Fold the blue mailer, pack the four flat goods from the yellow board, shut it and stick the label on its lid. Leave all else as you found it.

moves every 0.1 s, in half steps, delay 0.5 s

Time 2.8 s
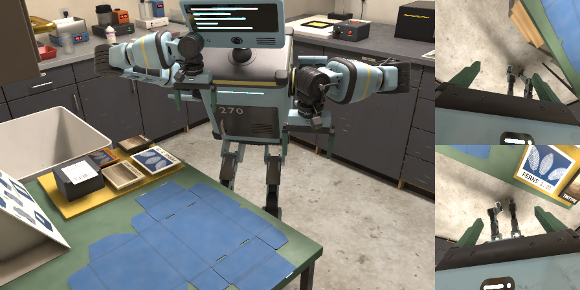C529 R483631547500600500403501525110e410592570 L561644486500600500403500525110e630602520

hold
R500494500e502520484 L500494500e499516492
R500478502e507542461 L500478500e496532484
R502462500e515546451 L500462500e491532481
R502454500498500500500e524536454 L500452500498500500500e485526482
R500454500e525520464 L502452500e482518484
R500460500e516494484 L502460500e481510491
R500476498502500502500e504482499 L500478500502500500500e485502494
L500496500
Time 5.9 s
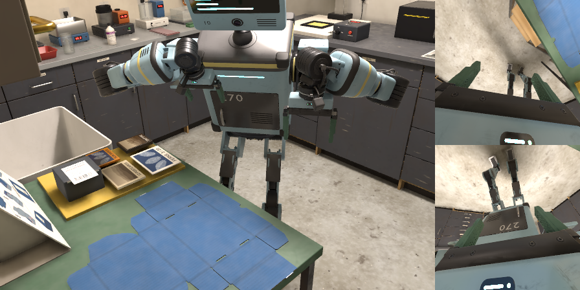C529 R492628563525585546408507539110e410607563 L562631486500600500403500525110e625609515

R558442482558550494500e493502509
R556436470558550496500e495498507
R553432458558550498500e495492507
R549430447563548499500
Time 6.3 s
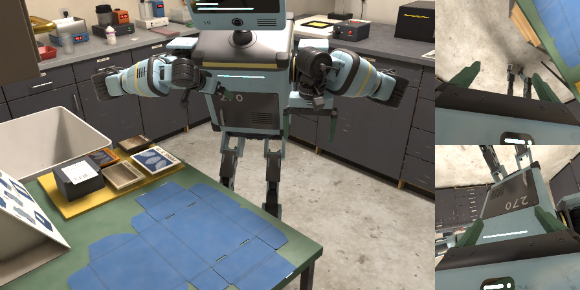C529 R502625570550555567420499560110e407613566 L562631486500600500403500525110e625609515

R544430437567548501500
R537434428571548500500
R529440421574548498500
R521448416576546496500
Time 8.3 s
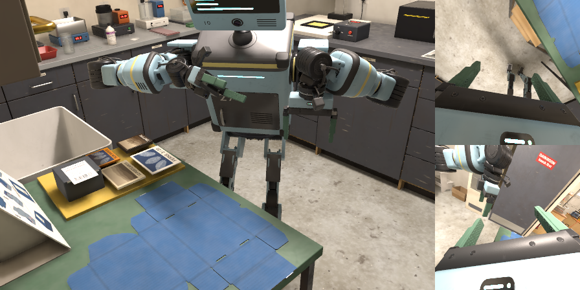C529 R512601500572512432449443436110e403603571 L562631486500600500403501525110e625609515

R442554520544546494500e500490502
R445546526540544495500e502488502
R446544530538542497500 Le498508498
R448536531532540500500
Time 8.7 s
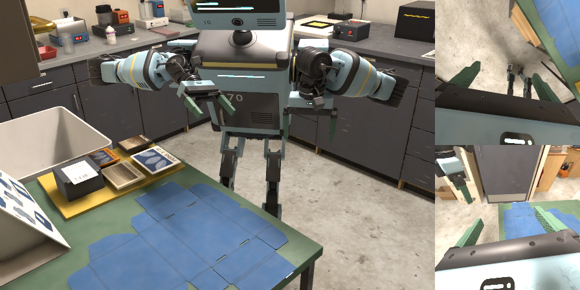C529 R499614496548540422421481441110e403601572 L561631486500600500403500525110e625609515

R452534535528538500500
R456526534526534500500
R460522534523532503500
R466518531519528503500
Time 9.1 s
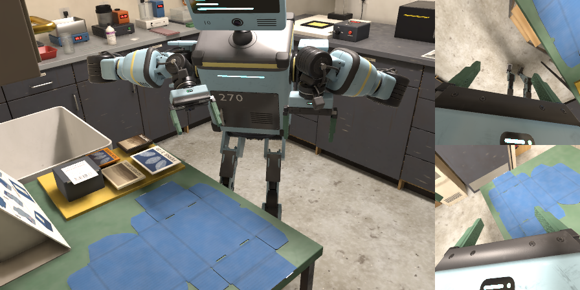C529 R486626501525564427405502469110e402599573 L562631486500600500403500525110e625608515

R472514528517524504500
R473510524515522504500
R479508521510518503500
R484506516508512503500
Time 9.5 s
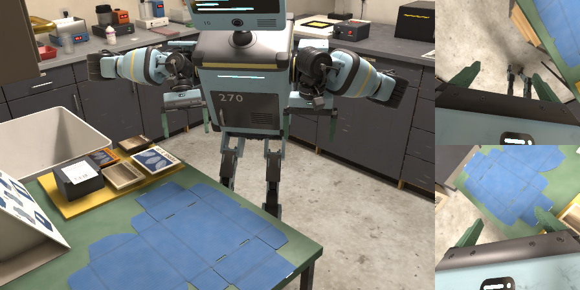C529 R475634508506579439400506498110e402598574 L562631486500600500403501525110e625609515

R488504512506510503500
R493502507504506501500
hold
R498500502
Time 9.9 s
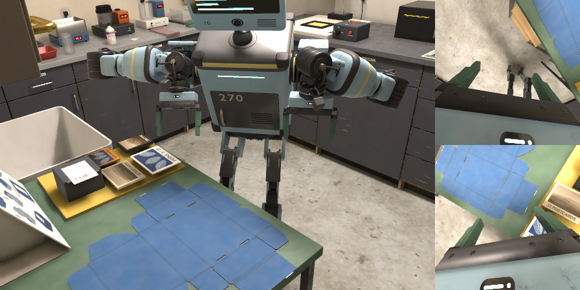C529 R468637514493586450402503518110e402597574 L562631486500600500403500525110e625609515

hold
R500500500
hold
B500501499
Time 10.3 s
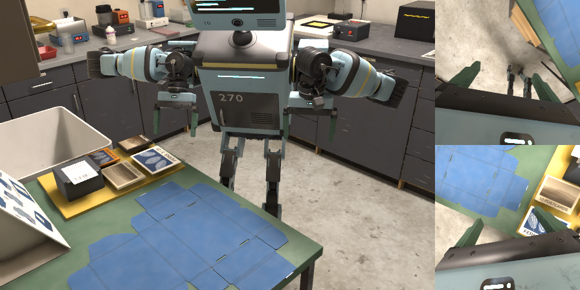C529 R466638517488588455403500526110e402596574 L562631486500600500403500525110e625609515

B501503497
B502506494
B502510492
B503514489
B504517486
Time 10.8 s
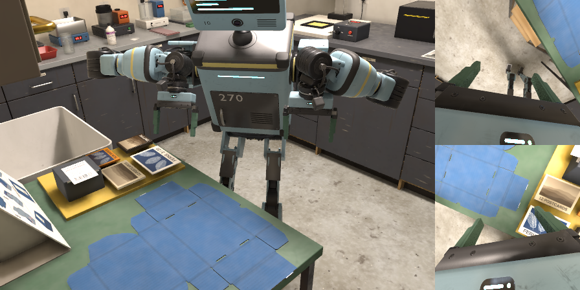C529 R465638517488588455403500526110e402596574 L562631486500600500403500525110e625609515

B504519483
B505522481
B506524479
B506527476
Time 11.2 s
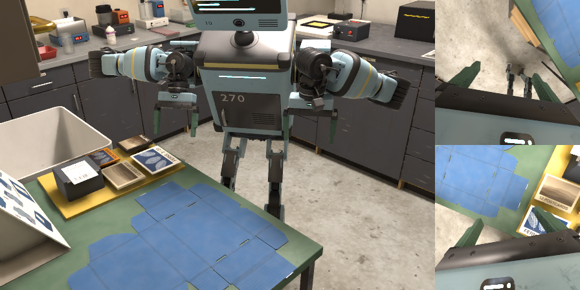C529 R466638517487588455404500528110e404596575 L562631484501600500404501527110e626609512

B507529474
B508532473
B508534471
B508535470
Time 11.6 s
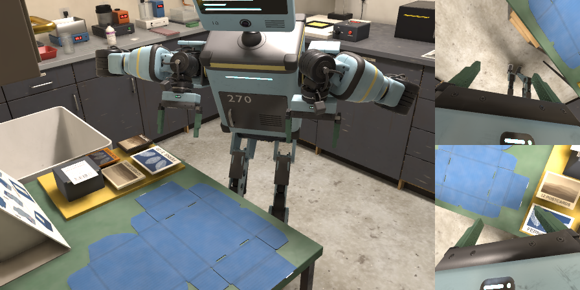C529 R469638516485588456406500533110e409596577 L562631478501600500405501532110e627609504

B509536469
B509537467
B509537467
B510538466
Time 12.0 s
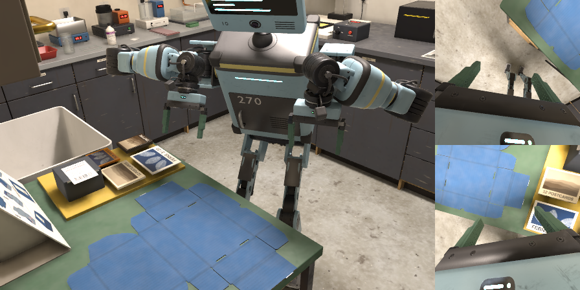C529 R472638515481588457408500540110e417596581 L562631470500600500408501539110e629609490

B510539466
B510540466
B509539467
B509537467
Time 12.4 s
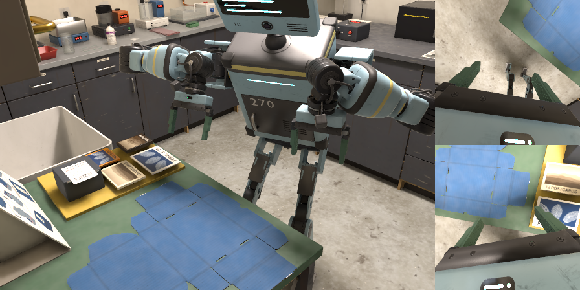C529 R476638513477588459413500549110e428596584 L562631459500600500412501548110e630609474

B509536468
B509536469
B508535470
B508533471
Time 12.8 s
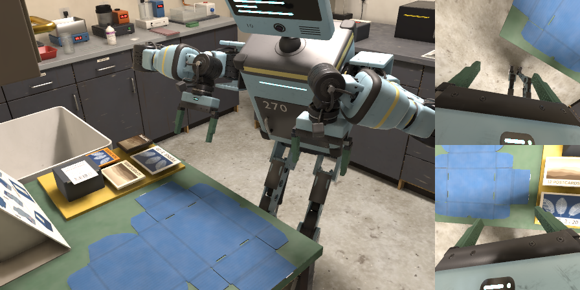C529 R481638511473588462418500558110e439596586 L560631448500600500418501557110e630609456

B507531473
B507528475
B506526477
B506524479
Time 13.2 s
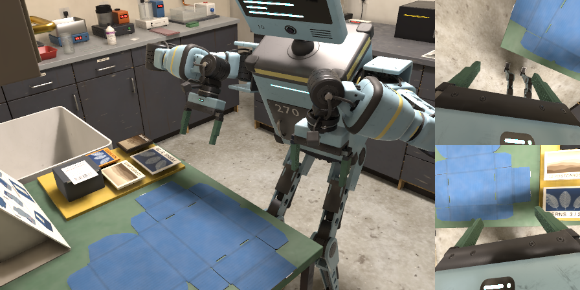C529 R484638508469588464424500565110e450596587 L557631439500600500424501565110e627609439

B505522481
B504519484
B503515487
B503512490
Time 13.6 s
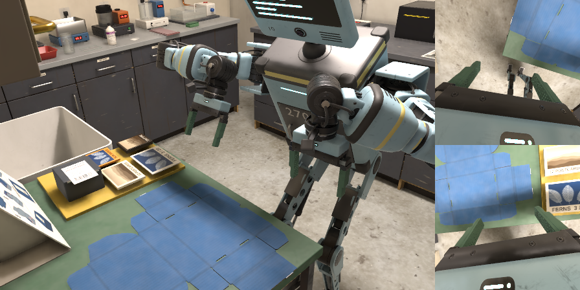C529 R487638506467588467430500571110e460596587 L554631430500600500429500571110e624609425

B502509492
B501506495
hold
hold
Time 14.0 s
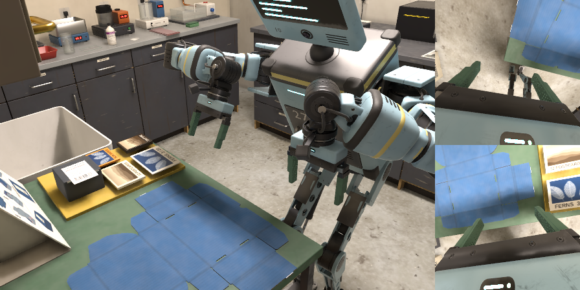C529 R489638504465588469434500575110e467596587 L552631425500600500433500574110e621609415

hold
hold
hold
R491526493503500495478 L482532513497500505478e504496499
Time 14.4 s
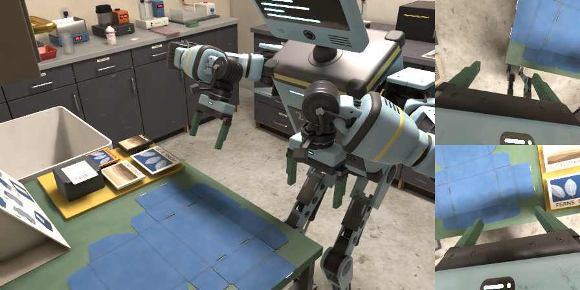C529 R489638503464588470435500576110e470596586 L551631423500600500435500576110e619609411

R482552488507500493460 L463562525493500509460e504492499
R480564487509500491460 L455574528491500509460e492502501
R480560487507500491460 L455574528491500511460
R480560487507500491464 L456574530491502511464
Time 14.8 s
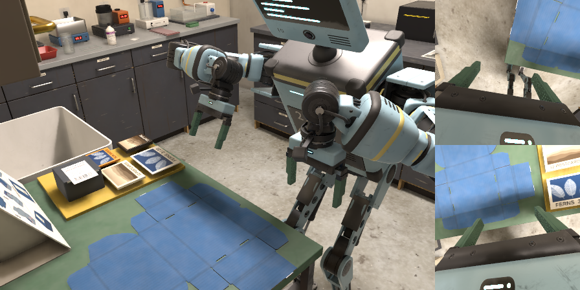C529 R489638503464588470435500576110e470596586 L551631423500600500435500576110e619609411

R480562489507500491460 L457576528491502511460
R480560487507500491471 L455574528491500511471
R480560487507500491465e500526484 L457574528491500511465
R480560487507498493500e500520486 L459572526491500511500
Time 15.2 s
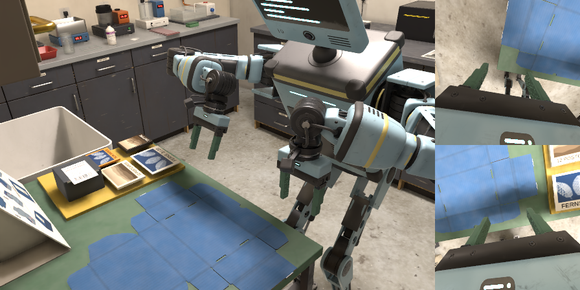C529 R486648501469592474435500576072e469601585 L543643428494600494435501576072e619609411

R480560487507498493500 L460570520491500509500
R480558485 L467564507495500507500
R480552485 L475556493
R486542490500500500500 L487544492e496514503
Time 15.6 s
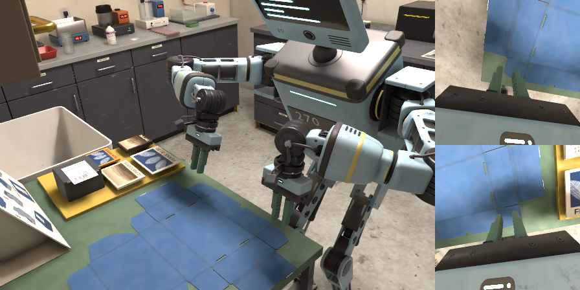C529 R482662498476595479435500576015e468608582 L533660434486598488435500576015e613617412

R495530495 L495530497
R498516500 L500516498
hold
hold
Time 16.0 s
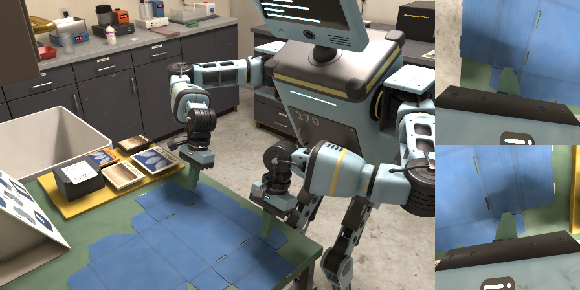C529 R477675495480597483435500576000e468613579 L525675437481597483435500576000e607624414

R518512516 L518510516
R539508533 L539508531
R559508546502502498500e497498525 L554508543500502498500
R561508550e497496525 L559508546
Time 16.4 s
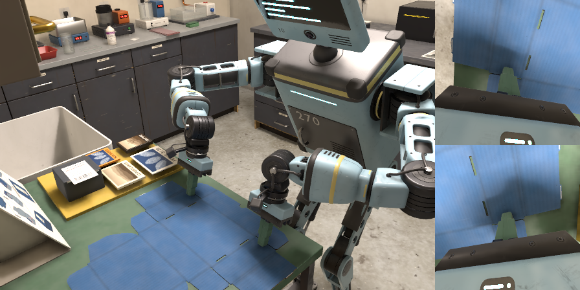C529 R476678494480596483435500576000e469617578 L524679436480596483435500576000e606626415

R555508545 L554508543
R543508536 L543508534
R525508521 L525508521
hold
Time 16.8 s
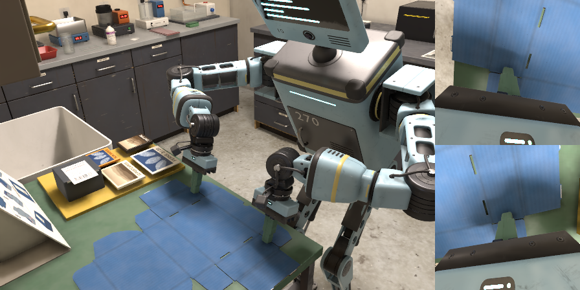C529 R481678498480596483435500576000e468617580 L529679440480596483435500576000e608626414

hold
hold
R501486494504500497518 L508480513497512496500
R497470480505500495540 L512456527493526493500
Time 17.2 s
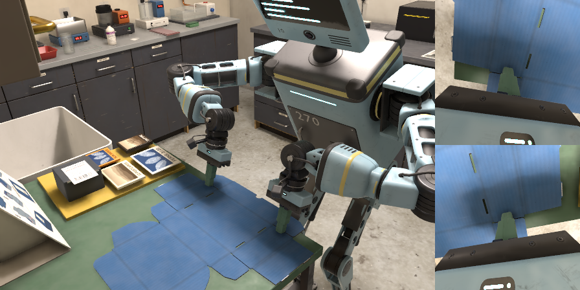C529 R491678506479596482436500577000e468616584 L538679448479596482436500577000e613627413

R492468457505500493500 L509458539483550492500e472464504
R491484437509500489540 L509480553474572487500e461470507
R492492424510500486500 L510492559470586486500e452474515
R494496424512500486532 L508494559470588486500e450474517
R494496424510500486500 L508494559470590484500
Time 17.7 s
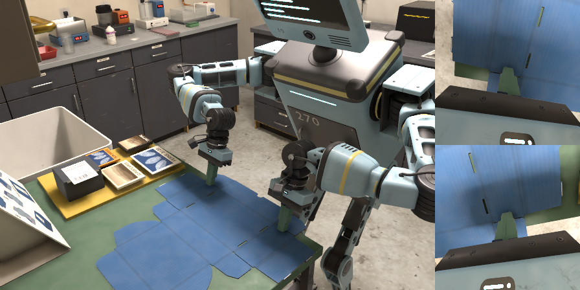C529 R491678506480597484436500577006e468616584 L540678450480596483439501579000e613627413

R494498426509500489521 L509494561470590484500
R497510434507502493500 L509496561470586486500
R499522446503500495505 L508502557472576490500
R499526464 L499526551475554497500e446496532
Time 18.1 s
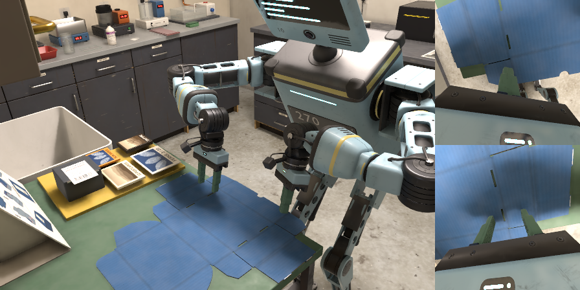C529 R490673493488599490436500576061e470614571 L542672460477594476484520597000e605620415

R499526478 L492552542479530507500
R499524490 L485570536482512515500
R499520496e503502494 L484572530484502516500
R500514500 L490544517491500511500
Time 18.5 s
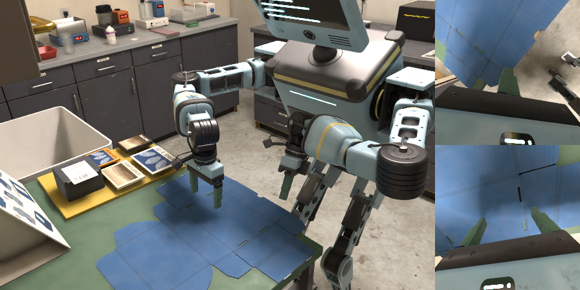C529 R489674478497600497436500577096e475615555 L544670473470591472549540578000e593615419

L497516506
hold
hold
hold
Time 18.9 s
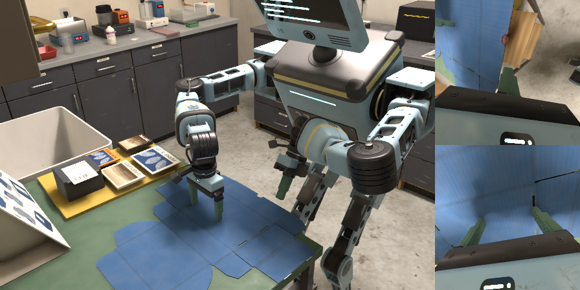C529 R489679472498600498435500576100e478619549 L542680483459585466565553554000e581619427

hold
hold
L497500496
hold
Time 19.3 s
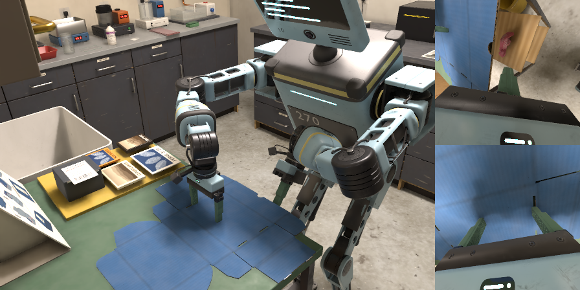C529 R489679472498600497435501576100e478618549 L541686485455581463563559551000e577624431

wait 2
L482514484
L468524472
L472510476
L482484484
L489464491
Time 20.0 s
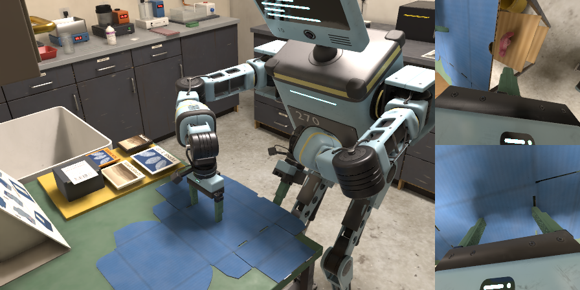C529 R489679472498600497435501576100e478618549 L541686485455581463563559552000e578624431

L493456495e501466496
L491452493e503462494
L486450490502500498500e507464493
L482452484e511468492
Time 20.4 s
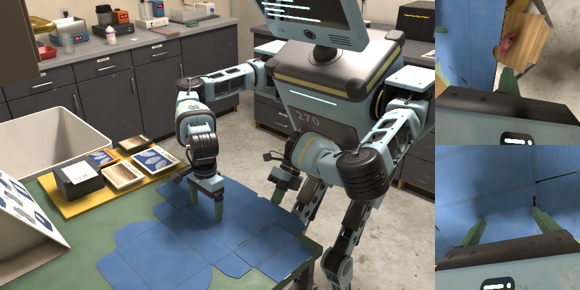C529 R489679472498600497435501576100e478618549 L536689481455581463563559552000e580624429

L475458481502500498500e513468490
L470464476502500498500
L466468472504500497500
L462476471504500497500
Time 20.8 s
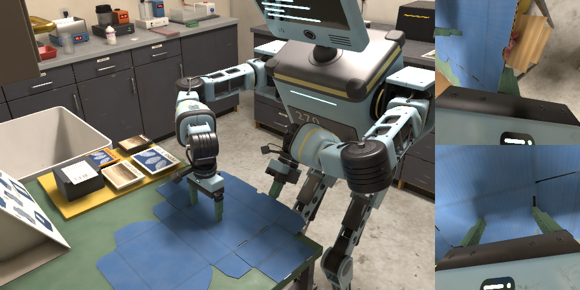C529 R489679472498600497436501576100e478618549 L535680480455581463563558552000e580617428

L457484468502500498500
L457498468502500498500
L459506467502500500500
L459516469502500500500
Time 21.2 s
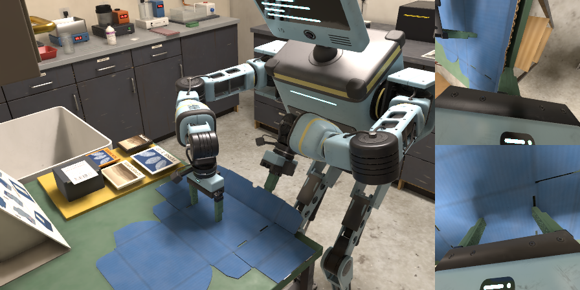C529 R489679472498600497436501577100e478618549 L530671476457583464564556553000e583611426

R503514504502498500500 L464522471502500498500
L477516481
L491504493500500500500
L511490509504500497500
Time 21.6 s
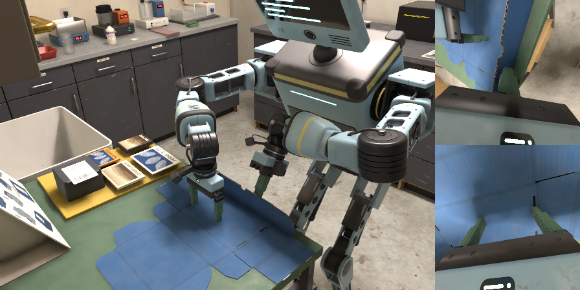C529 R489679471497600497436501577100e478618549 L523669470461585466566552554000e586610424

L529478520505500495510e506480497
L545482522507500493506
L558492512507500491519
L567508491507500491500
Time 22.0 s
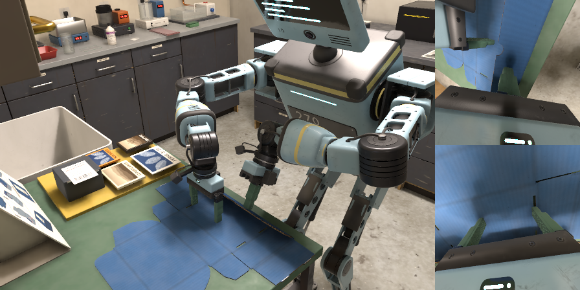C529 R489679471497600497436501577100e478618549 L517672465462587468567549555000e586612424

L573520472507500491528
L578528465507498491500
L580530465505498493527e578510467
L582532466507500491500
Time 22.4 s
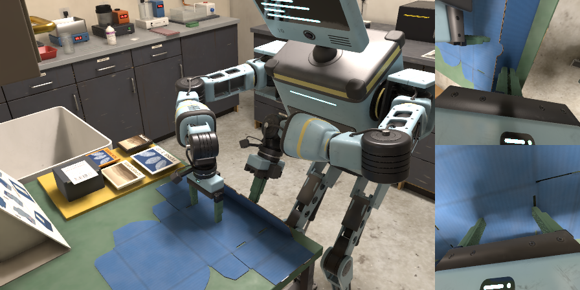C529 R489679471497600497436501577100e478618549 L523668469465589471569545557002e588609423

L577530471507500489500
L550524481
L515508494502500498500
hold
